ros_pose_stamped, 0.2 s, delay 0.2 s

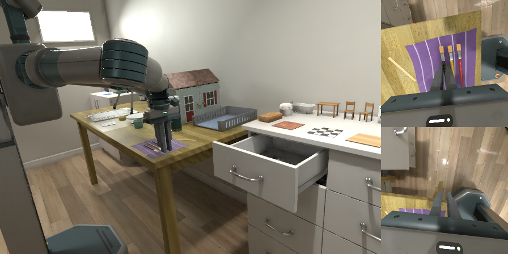R 420 -407 148, 0 0 -100, -100 1 0, 15. L 509 -202 94, 0 -1 -100, -100 1 0, 8. Base. Camera -23 -1204 484, 56 78 -27, 79 -60 -9
right_pose: {position: {x: 0.4204, y: -0.4072, z: 0.1478}, orientation: {x: -0.702, y: 0.712, z: 0.001, w: 0.001}}
right_gripper: {position: 0.0151}
left_pose: {position: {x: 0.5090, y: -0.2020, z: 0.0945}, orientation: {x: 0.702, y: -0.712, z: 0.003, w: 0.002}}
left_gripper: {position: 0.0080}
base: {forward: 0.0000, left: 0.0000, turn_left: 0.000}

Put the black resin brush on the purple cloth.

right_pose: {position: {x: 0.4204, y: -0.4072, z: 0.1478}, orientation: {x: -0.703, y: 0.712, z: 0.000, w: 0.000}}
left_pose: {position: {x: 0.5087, y: -0.2019, z: 0.0948}, orientation: {x: 0.702, y: -0.712, z: 0.003, w: 0.002}}
left_gripper: {position: 0.0230}
base: {forward: 0.0001, left: 0.0001, turn_left: 0.000}
